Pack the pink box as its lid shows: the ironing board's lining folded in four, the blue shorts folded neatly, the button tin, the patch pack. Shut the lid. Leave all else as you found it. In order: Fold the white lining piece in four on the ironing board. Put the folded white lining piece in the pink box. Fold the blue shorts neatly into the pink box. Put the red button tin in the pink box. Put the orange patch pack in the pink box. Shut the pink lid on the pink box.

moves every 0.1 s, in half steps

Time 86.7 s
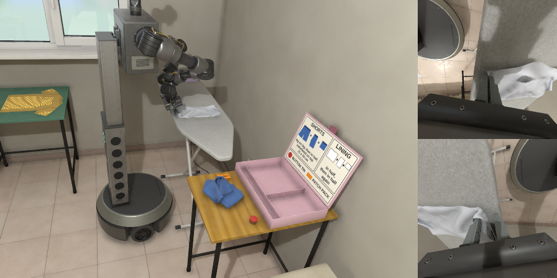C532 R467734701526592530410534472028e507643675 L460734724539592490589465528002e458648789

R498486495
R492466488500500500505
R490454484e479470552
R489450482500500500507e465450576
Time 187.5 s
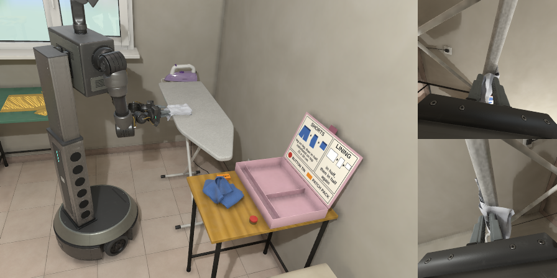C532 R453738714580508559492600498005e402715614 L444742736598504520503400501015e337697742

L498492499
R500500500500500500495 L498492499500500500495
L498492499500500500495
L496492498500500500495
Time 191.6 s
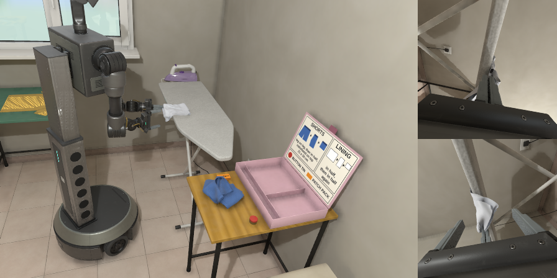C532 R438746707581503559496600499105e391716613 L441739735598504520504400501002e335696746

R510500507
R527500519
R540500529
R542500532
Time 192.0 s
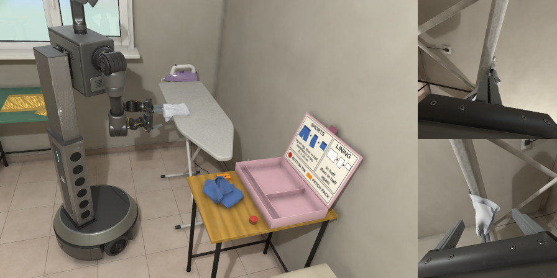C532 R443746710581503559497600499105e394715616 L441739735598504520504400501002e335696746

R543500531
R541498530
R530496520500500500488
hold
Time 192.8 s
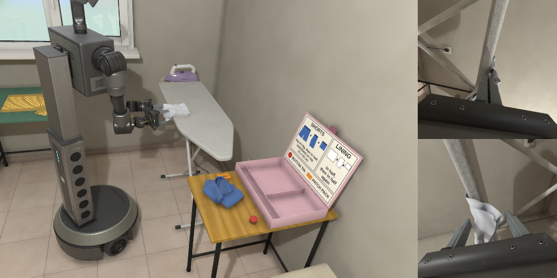C532 R451745716581503559497600499068e398715621 L441739735598504520504400501002e335696746

R495498496500500500488
R494498495
R492496494500500500490
R492496494500500500490
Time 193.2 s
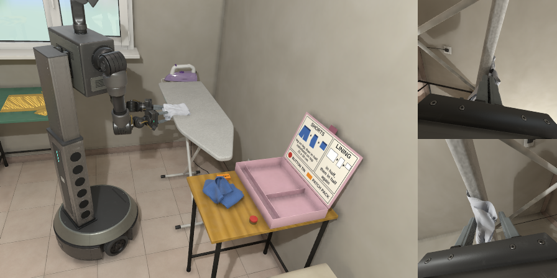C532 R449745715581503559497600499046e397715620 L441739735598504520504400501002e335696746

R492496494500500500490
R494496493500500500490
R495498496500500500495
R497500497
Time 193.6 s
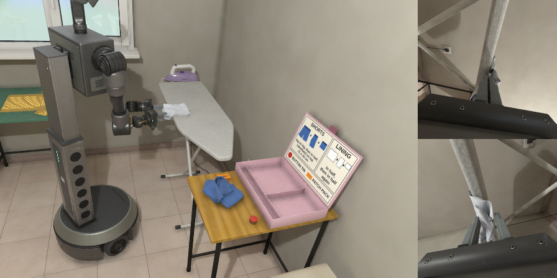C532 R448744714581503559496600499031e397715618 L441739735598504520504400501002e335696746

hold
hold
hold
R502500501500500500490
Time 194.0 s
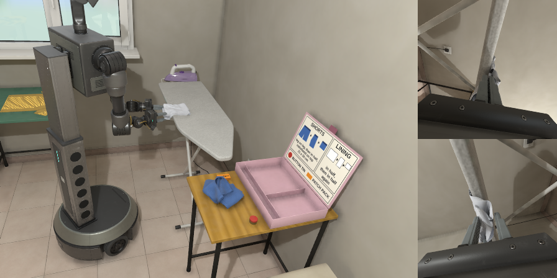C532 R448744713581503559497600499025e396715618 L441739735598504520504400501002e335696746

R502500501500500500490
R502500501500500500490
R501500503500500500490
R501500503500500500494
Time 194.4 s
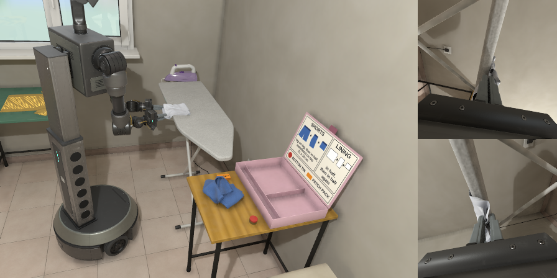C532 R448744714581503559497600499012e397715618 L441739735598504520504400501002e335696746

R502500501500500500494
R502500501500500500494
hold
hold
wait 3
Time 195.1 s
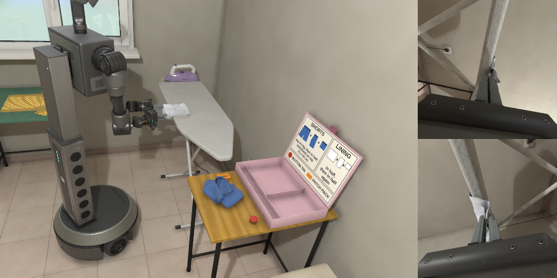C532 R448744714581503559497600499008e397715619 L441739735598504520504400501002e335696746

R498486495499500502500 L502490501499500502500
R495472491498500505500 L505482502498500505500
R494466489499500506500 L507476503498500505500
R496464489499500506500 L508476501497500507500
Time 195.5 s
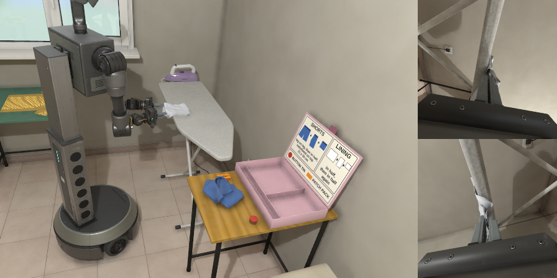C532 R448740713581506559493600498007e398715615 L442736736598507520506400502002e335693749

R507460494496500509500 L512468503498500510500e510468535
R517456501496500514500e529500489 L515462505496500514500e513458543
R523454504495500515500 L517458506495500515500
R523454504495500515500 L517458506495500515500
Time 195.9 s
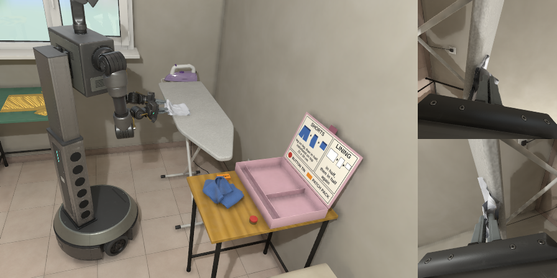C532 R450731712579515559484599495007e403716612 L445729736597516520515401505002e337686757

R523452504496500514500 L516456507495500515500
R518456504497500512500 L515458505496502514500
R513470501499500508500 L510472502496500509500
L504492502498500504500
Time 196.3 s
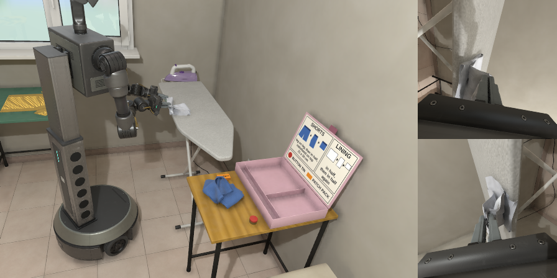C532 R454722713578524558476597493007e406715612 L448721737595525519524403508002e338678764

hold
hold
L499498502
R498492499e502490501 L499490502e504486502
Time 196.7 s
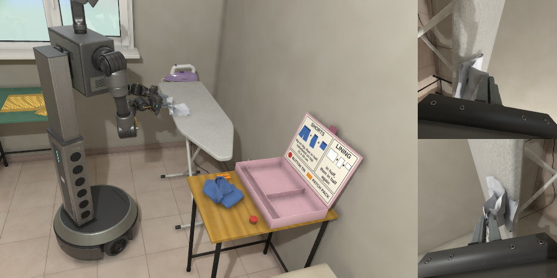C532 R454722713578524558476597493007e406715612 L448721737595526519525403508002e338678764

R500476500e502474501 L500476500e504472500
R500458500e500460500 L500460500e503460499
R498448499e498456499 L500448500e499454502
R498446499e499456502 L500444500e498452504
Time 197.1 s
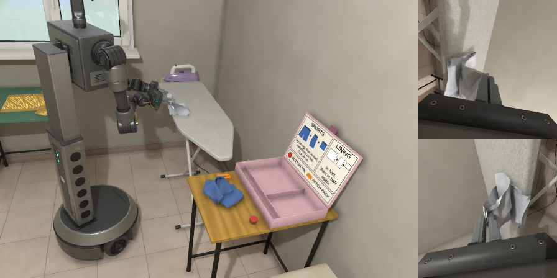C532 R454713713578524558476597493007e406708613 L448711737595526519524403508002e338670764

R500452500e500458500 L500452500e499456502
R500456500e500458500 L500460500e500458500
R501460498e499458497 L500462500e501460498
R501466498e499456497 L500466500e502460496
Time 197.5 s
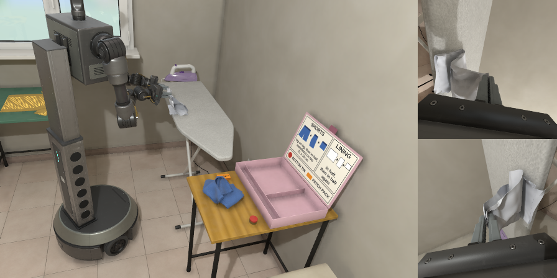C532 R454703713578524558476597493007e406699613 L448702737595526519524403508002e338661765

R499482497e502468496 L498480499e502474495
Re501486498
R500500500
hold
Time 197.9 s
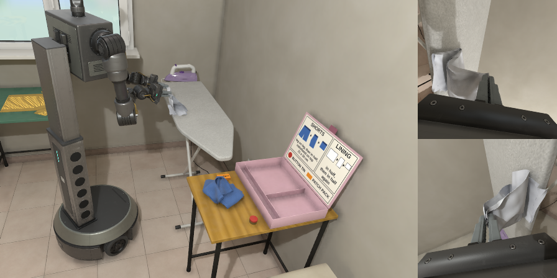C532 R454702713578524558476597493007e406695612 L447701737595526519525403508002e338658764

hold
hold
hold
hold
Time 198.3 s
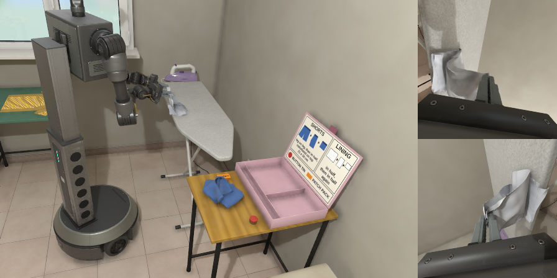C532 R454702713578524558476597493007e406695612 L448701737595526519524403508002e338657764

R512466503501500492500 L512466503502502490500
R524432506504500482500 L521432507506504483500
R529416509505500478500 L523418508507504479500
R525418507507498479500 L521418507505504478500e511480509
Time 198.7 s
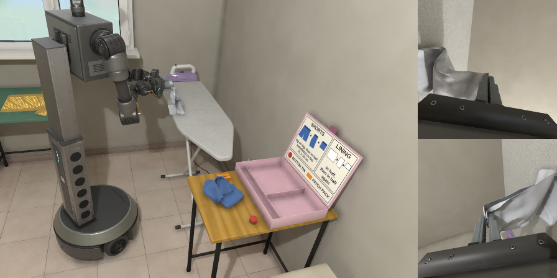C532 R459688714580513559487599496007e409694614 L451688739598513517513401504002e339655765

R514426502506500483500 L512424503506502483500e510478511
R503432499503500488500 L503430499503500488500e505480513
R496436498503500493500 L496436498502500490500e500482513
R494436499503500493500 L496438500501500492500
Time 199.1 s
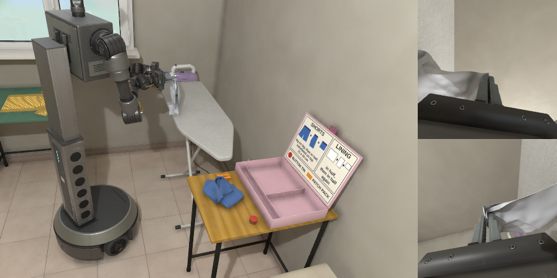C532 R459674714580505560495600498007e412694617 L452673738599504516504400501002e340651768

R496438500501500492500 L496438500503500493500
R496442498501500492500e475502517 L496442498503500493500
R499462497e472504509 L498462499
hold
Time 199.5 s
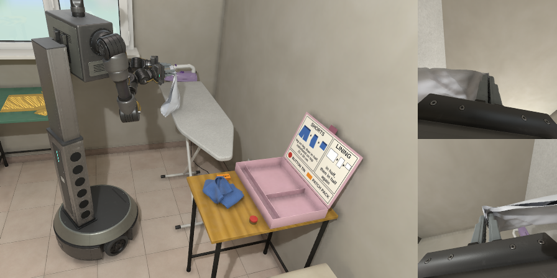C532 R459664714580501560499600499007e408694620 L451663738599501516501400500002e340647771

L500498500
hold
hold
R500500500
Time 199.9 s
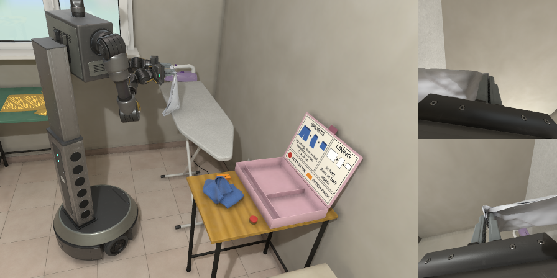C532 R459664714580501560500600499007e408694620 L452663738599501516501400500002e340647771

hold
hold
hold
hold
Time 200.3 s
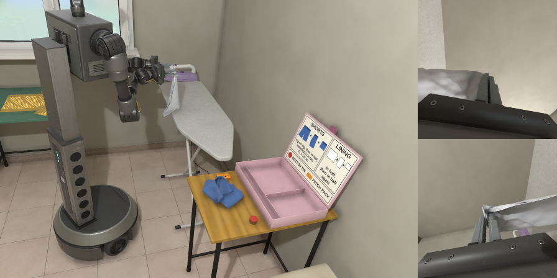C532 R459664714580501560500600499007e408694620 L451663738599501516501400500002e340647771

hold
hold
hold
R491488496 L490488498
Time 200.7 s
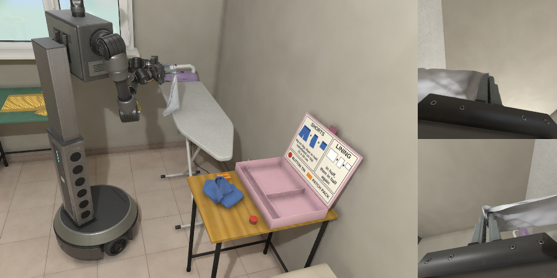C532 R459664714580501560500600499007e408694620 L451663738599501516501400500002e340647771

R481476494 L481476494
R475470493 L476468494
R475470493 L475470493
R476482491 L475482493e491498505
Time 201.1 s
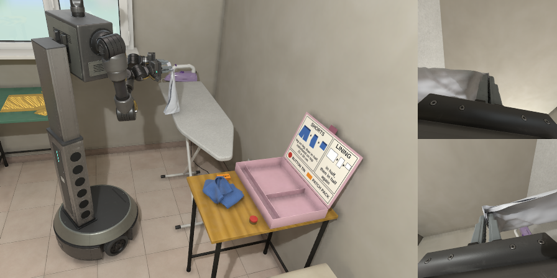C532 R454658713580501560500600499007e403694623 L446657737599501516501400500002e338646773

R476496491e463502494 L477496492e491506500
R476504491e455504488 L477504492e488512497
R474504490e455502488 L475504493e486514496
R474504490 L471504491e486516496
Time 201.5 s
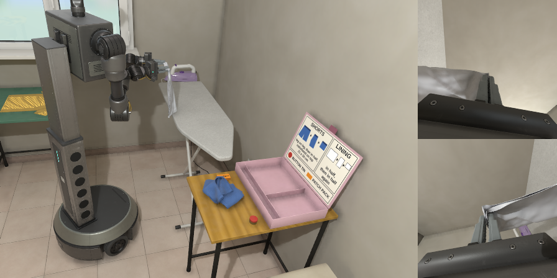C532 R448659711580501560499600499007e395695621 L441658735599501517501400500002e335647773

R476502491 L475504493e486514496
R485502495 L485502495e493510497
Le499504497
hold
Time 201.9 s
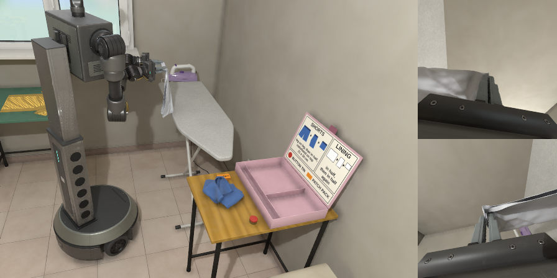C532 R446659710580501560500600499007e391695620 L438658734599501517501400500002e333649773

hold
hold
hold
hold
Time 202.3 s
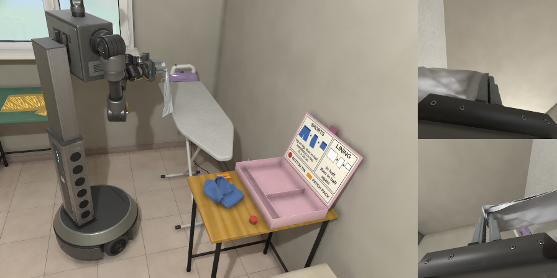C532 R446659710580501560500600499007e391695620 L438658734599501517501400500002e333649773

hold
hold
hold
hold
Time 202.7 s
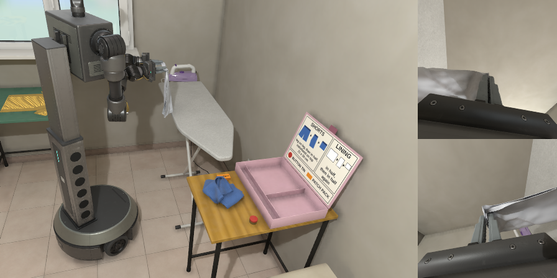C532 R446659710580501560500600499007e391695620 L438658734599501517501400500002e333649773

hold
hold
hold
hold
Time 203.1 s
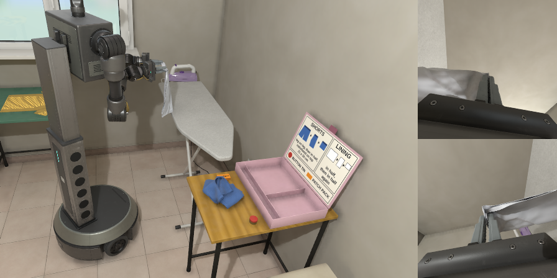C532 R446659710580501560500600499007e391695620 L438658734599501517501400500002e333649773

hold
hold
hold
hold
